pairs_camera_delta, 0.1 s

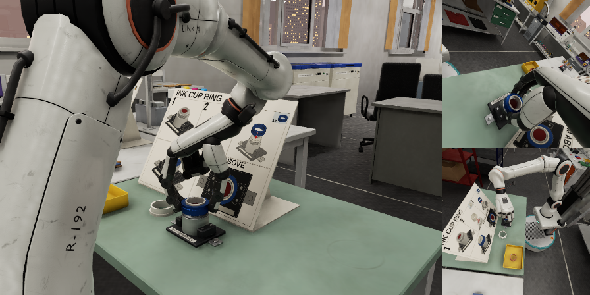R -53 113 745, 0 97 25, -97 -6 22, 50, tips 21 30 176, 34 102 178, 9 101 177, -14 58 83, -30 58 76. Camera 371, 1 -97 -26

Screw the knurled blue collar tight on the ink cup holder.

position x=-1 y=+0 z=+0 rotation rx=+0.7 ry=+23.5 rz=+6.4 grip=-15 thumb thumb_x=+2 thumb_y=+13 thumb_z=-2 index index_x=-2 index_y=-7 index_z=-2 middle middle_x=+0 middle_y=-5 middle_z=-2 ring ring_x=-1 ring_y=+1 ring_z=-3 little little_x=+0 little_y=+1 little_z=-3
